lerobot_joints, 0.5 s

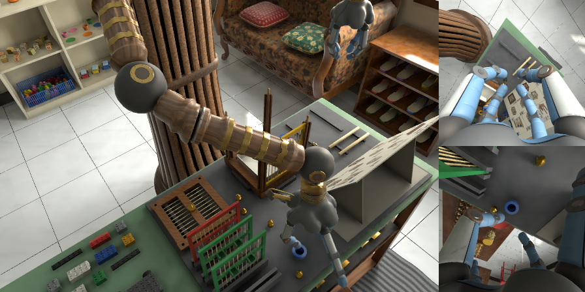R joints 22 68 -103 62 68 -64 -27, 813 -126 115, 13 -3 -99, 25 97 0, 52, tips 0 -36 179, 145 0 158, 0 36 179, -146 0 157. L joints 72 108 -119 135 82 -57 -34, 462 363 340, 0 0 -100, 8 100 0, 37, tips 0 28 179, 28 0 179, 0 -28 179, -27 0 178. Torso joints 541. Base. Camera 1054 -528 973, -58 35 -73, 58 81 -7
{"right_j1.pos": 22.4, "right_j2.pos": 67.6, "right_j3.pos": -103.4, "right_j4.pos": 62.3, "right_j5.pos": 67.6, "right_j6.pos": -64.4, "right_j7.pos": -26.9, "right_grip.pos": 27, "right_thumb_x.pos": 0.0, "right_thumb_y.pos": -35.5, "right_thumb_z.pos": 178.8, "right_index_x.pos": 145.2, "right_index_y.pos": -0.1, "right_index_z.pos": 158.4, "right_middle_x.pos": -0.3, "right_middle_y.pos": 35.9, "right_middle_z.pos": 178.7, "right_ring_x.pos": -145.8, "right_ring_y.pos": -0.1, "right_ring_z.pos": 157.4, "left_j1.pos": 71.7, "left_j2.pos": 107.6, "left_j3.pos": -119.3, "left_j4.pos": 134.6, "left_j5.pos": 81.9, "left_j6.pos": -56.9, "left_j7.pos": -33.8, "left_grip.pos": 19, "left_thumb_x.pos": 0.0, "left_thumb_y.pos": 28.1, "left_thumb_z.pos": 178.8, "left_index_x.pos": 27.9, "left_index_y.pos": -0.3, "left_index_z.pos": 178.7, "left_middle_x.pos": -0.1, "left_middle_y.pos": -28.2, "left_middle_z.pos": 179.1, "left_ring_x.pos": -27.3, "left_ring_y.pos": 0.1, "left_ring_z.pos": 178.4, "t1.pos": 540.9, "forward.pos": 0.0, "left.pos": 0.0, "turn_left.pos": 0.0}

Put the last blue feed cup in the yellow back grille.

{"right_j1.pos": 21.7, "right_j2.pos": 63.7, "right_j3.pos": -105.3, "right_j4.pos": 57.2, "right_j5.pos": 66.4, "right_j6.pos": -59.6, "right_j7.pos": -28.8, "right_grip.pos": 27, "right_thumb_x.pos": 0.0, "right_thumb_y.pos": -35.4, "right_thumb_z.pos": 178.8, "right_index_x.pos": 146.5, "right_index_y.pos": -0.1, "right_index_z.pos": 157.8, "right_middle_x.pos": -0.3, "right_middle_y.pos": 35.7, "right_middle_z.pos": 179.0, "right_ring_x.pos": -146.5, "right_ring_y.pos": -0.1, "right_ring_z.pos": 157.9, "left_j1.pos": 71.7, "left_j2.pos": 107.6, "left_j3.pos": -119.3, "left_j4.pos": 134.6, "left_j5.pos": 81.9, "left_j6.pos": -56.9, "left_j7.pos": -33.8, "left_grip.pos": 19, "left_thumb_x.pos": 0.0, "left_thumb_y.pos": 28.7, "left_thumb_z.pos": 179.2, "left_index_x.pos": 28.3, "left_index_y.pos": -0.1, "left_index_z.pos": 178.9, "left_middle_x.pos": -0.1, "left_middle_y.pos": -28.5, "left_middle_z.pos": 179.2, "left_ring_x.pos": -27.7, "left_ring_y.pos": 0.1, "left_ring_z.pos": 178.6, "t1.pos": 541.0, "forward.pos": 0.0, "left.pos": -0.1, "turn_left.pos": 0.0}
